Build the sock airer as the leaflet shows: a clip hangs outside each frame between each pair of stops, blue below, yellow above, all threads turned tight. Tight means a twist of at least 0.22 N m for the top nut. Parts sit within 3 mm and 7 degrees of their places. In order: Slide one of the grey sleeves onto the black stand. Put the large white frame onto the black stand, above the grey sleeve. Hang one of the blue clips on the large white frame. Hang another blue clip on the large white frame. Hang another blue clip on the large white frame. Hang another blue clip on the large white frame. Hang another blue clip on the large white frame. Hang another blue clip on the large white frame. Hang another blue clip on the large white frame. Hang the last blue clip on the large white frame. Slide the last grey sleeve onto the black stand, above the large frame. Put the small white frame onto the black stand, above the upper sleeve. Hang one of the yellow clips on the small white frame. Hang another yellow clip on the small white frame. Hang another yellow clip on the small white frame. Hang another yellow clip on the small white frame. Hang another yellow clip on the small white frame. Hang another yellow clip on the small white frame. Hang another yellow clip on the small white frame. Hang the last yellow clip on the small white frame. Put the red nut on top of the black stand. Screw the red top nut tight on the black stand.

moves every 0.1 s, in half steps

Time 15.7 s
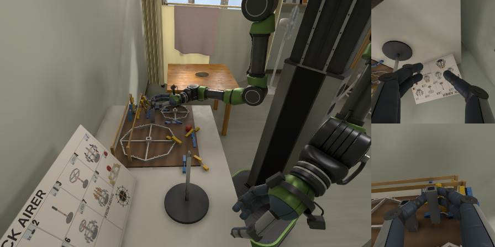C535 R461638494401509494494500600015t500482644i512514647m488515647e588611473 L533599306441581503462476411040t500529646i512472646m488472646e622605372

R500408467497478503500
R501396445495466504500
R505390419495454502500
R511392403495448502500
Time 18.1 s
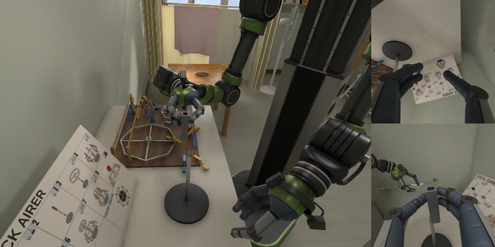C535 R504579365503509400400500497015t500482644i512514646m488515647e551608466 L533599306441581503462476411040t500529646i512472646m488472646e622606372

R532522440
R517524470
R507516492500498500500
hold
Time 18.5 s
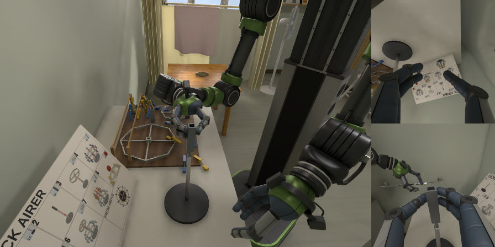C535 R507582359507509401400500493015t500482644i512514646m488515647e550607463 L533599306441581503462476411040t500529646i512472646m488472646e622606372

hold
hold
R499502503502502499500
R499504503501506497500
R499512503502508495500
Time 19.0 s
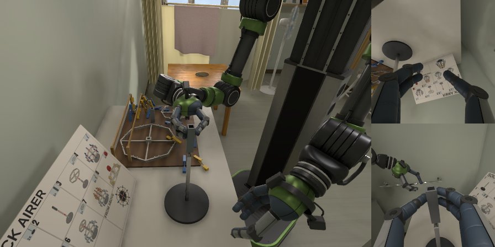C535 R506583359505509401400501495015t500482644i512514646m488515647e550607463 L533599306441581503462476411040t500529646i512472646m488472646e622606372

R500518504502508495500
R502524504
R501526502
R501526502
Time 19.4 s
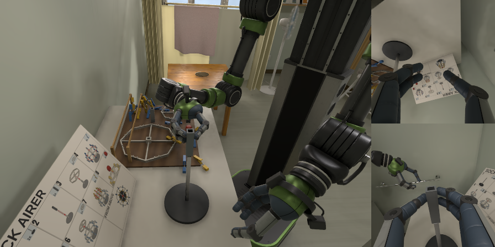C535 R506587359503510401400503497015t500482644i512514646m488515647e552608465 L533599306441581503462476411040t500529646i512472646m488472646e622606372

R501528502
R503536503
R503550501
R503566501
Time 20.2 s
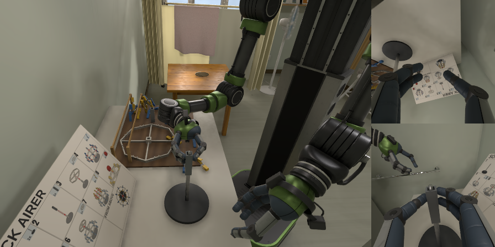C535 R506609359503510401400503497015t500482644i512514646m488515647e555609467 L533599306441581503462476411040t500529646i512472646m488472646e622606372

R502588504
R502588504
R501586502
R501586502
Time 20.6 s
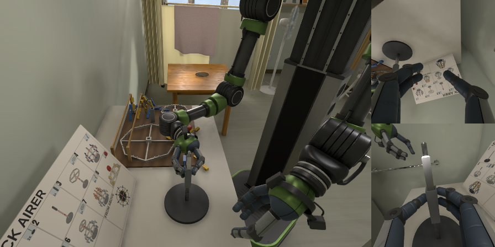C535 R506625359503510401400503497015t500482644i512514646m488514647e555609467 L533599306441581503462476411040t500529646i512472646m488472646e622606372

R501584502
R501578502
R501568502
R501552502
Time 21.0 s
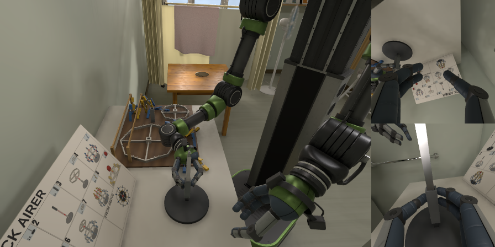C535 R506638359503510401400503497015t500482645i512514646m488514647e553608465 L533599306441581503462476411040t500529646i512472646m488472646e622606372

R501536502
R501522502
R501512502
hold
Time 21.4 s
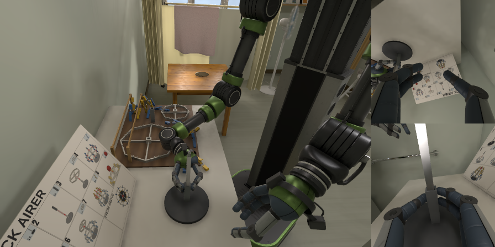C535 R506642359503510401400503497015t500482645i512514646m488514647e551608464 L533599306441581503462476411040t500529646i512472646m488472646e622606372

Rt500511497
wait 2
Rt500506498i500495498m500494498
Rt500500499i500500501m500500501
Rt500499500i500502500m500502500
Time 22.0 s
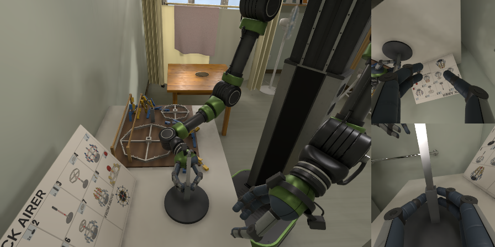C535 R506642359503510401400503497016t500481645i512514647m488515647e551608464 L533599306441581503462476411040t500529646i512472646m488472646e622606372

Rt500498500i500503500m500503500
Rt500497500i500504499m500504499
Rt500492500i500510500m500510500
Rt500490500i500511500m500511500
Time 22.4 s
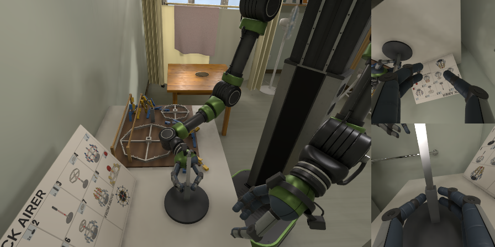C535 R506643359503510401400503497025t500477645i512519647m488520647e551608464 L533599306441581503462476411040t500529646i512472646m488472646e622606372

R503498501t500494500m500508500
hold
hold
R501498508
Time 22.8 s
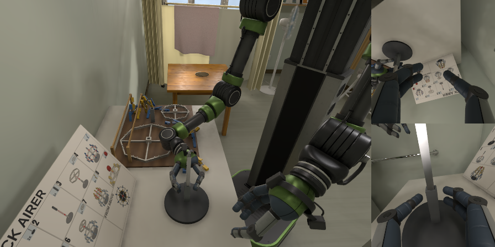C535 R506642359503510401400503497040t500471645i512527647m488528647e551608464 L533599306441581503462476411040t500529646i512472646m488472646e622606372

R502496519
R499496536
R499494555502500499500
R499492566511502495500
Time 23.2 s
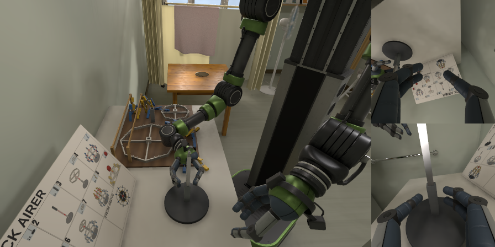C535 R506642364503511401400503497040t500471645i512528647m488528647e553609467 L533599306441581503462476411040t500529646i512472646m488472646e622606372

R498490569526506490500
R496490565544512485500
R495492562556516479500
R496494559564522476500
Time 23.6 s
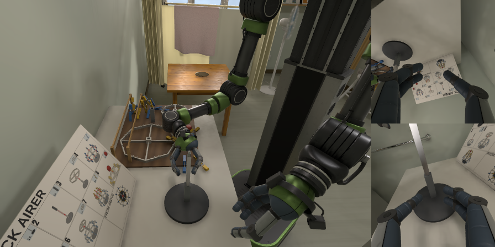C535 R505641376499532405401511505040t500471645i512528647m488528647e561611474 L533599306441581503462476411040t500529646i512472646m488472646e622606372

R495494557565528475500
R494494555565534475500
R494494555561538475500
R496496554559542476500
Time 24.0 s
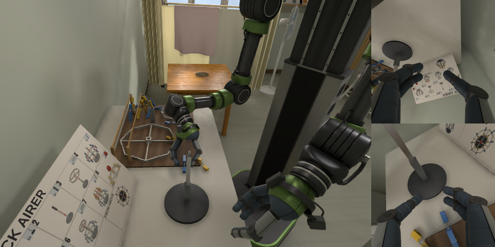C535 R503641387490570429408520533040t500471645i512528647m488528647e566611477 L533599306441581503462476411040t500529646i512472646m488472646e622605372

R496496554555546475500
R494496555553552476500
R494496555548556476500
R494498555545558478500
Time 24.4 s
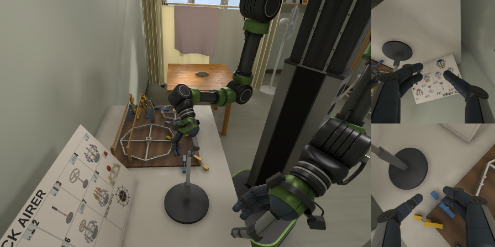C535 R502641397484590459426517565040t500471645i512528647m488528647e569612478 L533599306441581503462476411040t500529646i512472646m488472646e622605372

R494498555541562479500
R494498555537564479500
R494498555531568482500
R494498555528570483500
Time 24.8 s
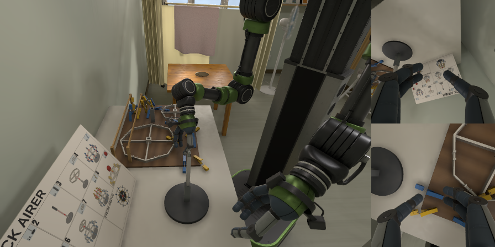C535 R501642407485598485458507591040t500471645i512528647m488528647e570612479 L533599306441581503462476411040t500529646i512472646m488472646e622605372

R492500556523572483500
R492500556518572486500
R492500556513574485500
R492500556508574488500
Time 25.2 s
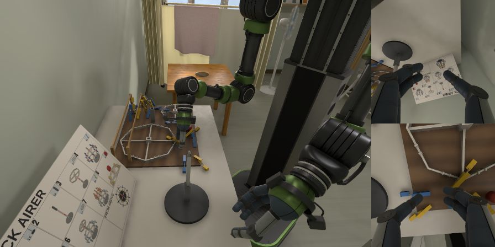C535 R499642417492600501501499600040t500471645i512528647m488528647e572612480 L533599306441581503462476411040t500529646i512472646m488472646e622605372

R492500556504576489500
R493500558500576491500
R493500558497574493500
R494500551494566496500
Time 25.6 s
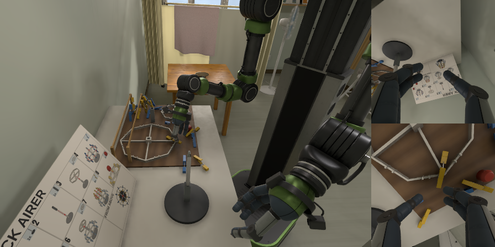C535 R498642426498600503540498592040t500471645i512528647m488528647e577612483 L533599306441581503462476411040t500529646i512472646m488472646e622605372

R497500541493552499500
R497500528494534501500
R499498513497518499500
hold
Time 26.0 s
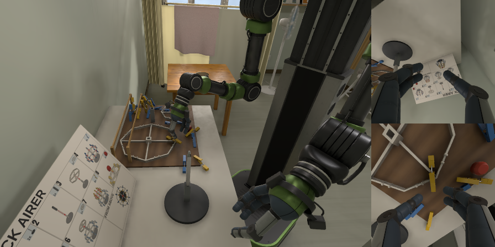C535 R497642432500600499562500579040t500471645i512528647m488528647e581612485 L533599306441581503462476411040t500529646i512472646m488472646e622605372

R501498502
R501500502
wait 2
R502506504498500501500t500503501i500496500m500495500
R502514504496500502500t500504501i500495500
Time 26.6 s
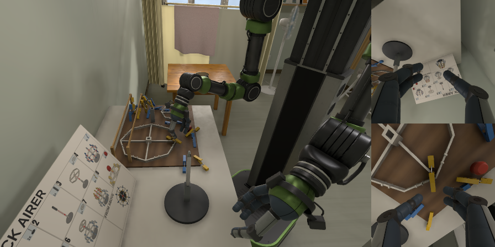C535 R497642432500600500562500579038t500471645i512527647m488527647e581612485 L533599306441581503462476411040t500529646i512472646m488472646e622605372

R502530504t500505500i500495500m500495500
R503540503496502500500t500503499i500498499
R503542501t500507498i500495499m500494499
R503536501t500501500i500499500m500499500
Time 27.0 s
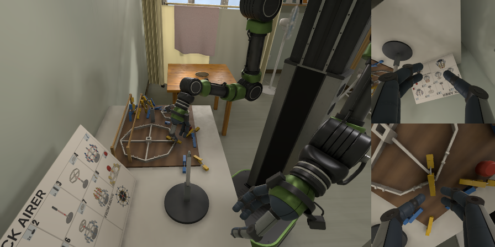C535 R498647432500600498562502578029t500476645i512522646m488522647e583611486 L533599306441581503462476411040t500529646i512472646m488472646e622605372

R503526501
R501518502m500502500
hold
hold
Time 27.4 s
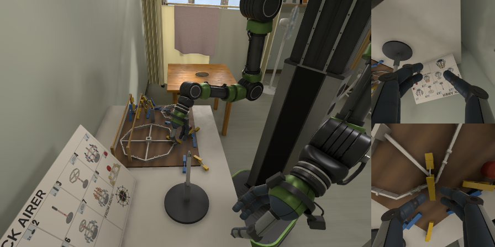C535 R497652432500600497563502578027t500477645i512521646m488522647e584611487 L533599306441581503462476411040t500529646i512472646m488472646e622605372

hold
Rt500504500i500496500m500496500
Rt500505500m500495500
Rt500505500i500495500
Rt500505500i500495500m500495500
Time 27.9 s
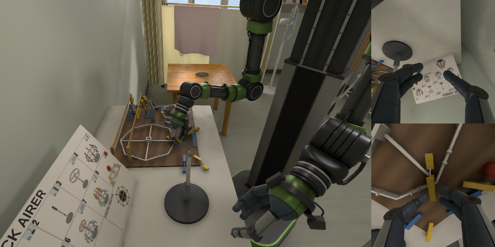C535 R497652432500600497563502578021t500481645i512518646m488518646e584611487 L533599306441581503462476411040t500529646i512472646m488472646e622605372

Rt500505500i500495500m500495500
Rt500505500i500495500m500495500
Rt500505500i500495500m500495500
Rt500505500i500495500m500495500
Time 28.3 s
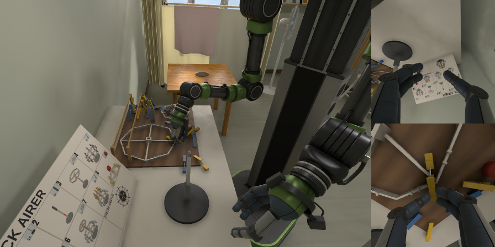C535 R497652432500600497563502578010t500486645i512513647m488513647e584611487 L533599306441581503462476411040t500529646i512472646m488472646e622605372

Rt500501500i500499500m500499500
Rt500503499i500498499m500498499
Rt500507497i500494498m500494498
Rt500503500i500497500m500497500
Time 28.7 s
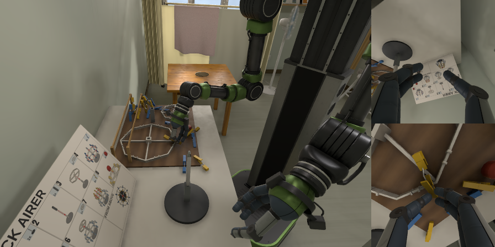C535 R497652432500600497563502578004t500489645i512510646m488510646e584611487 L533599306441581503462476411040t500529646i512472646m488472646e622605372

Rt500503501i500496501m500496501
Rt500499500i500501500m500501500
Rt500502499i500498499m500499499
Rt500505496i500496497m500497497
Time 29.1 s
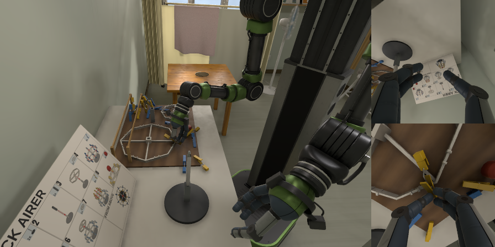C535 R497652432500600497563502578000t500492645i512508646m488507646e584611487 L533599306441581503462476411040t500529646i512472646m488472646e622605372

R502498499t500506497i500495498m500496498
R502490499t500506497i500495498m500496499
R503478501
R501460502
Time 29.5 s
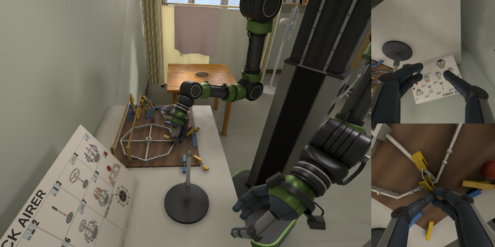C535 R498651432500600497563502578000t500493644i512508646m488504645e584611487 L533599306441581503462476411040t500529646i512472646m488472646e622605372

R501446502
R501436502
R499436503
R483444512500506500500
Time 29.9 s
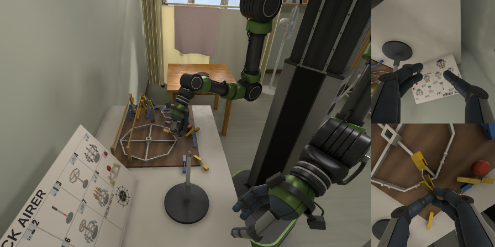C535 R497641432500600497563503578000t500493644i512508646m488503645e582611486 L533599306441581503462476411040t500529646i512472646m488472646e622605372

R460458524499514503500
R430480540499526503500
R409502552500532504500
R417530548499530503500
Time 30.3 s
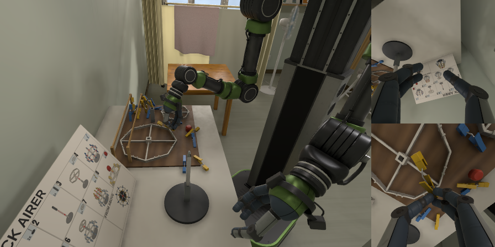C535 R490636436498600496570504571000t500493644i512508646m488503645e576612482 L533599306441581503462476411040t500529646i512472646m488472646e622605372

R439552536500522504500
R470558520
R489550509
R499530503
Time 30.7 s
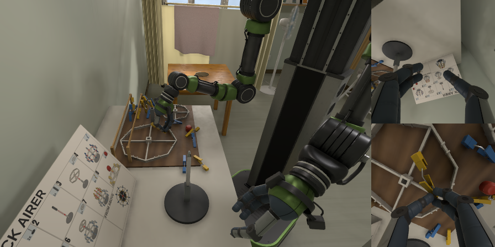C535 R479645442497600496578505562000t500493644i512508646m488503645e574612482 L532599306441581503462476411040t500529646i512472646m488472646e622605372

hold
R502504499
hold
hold
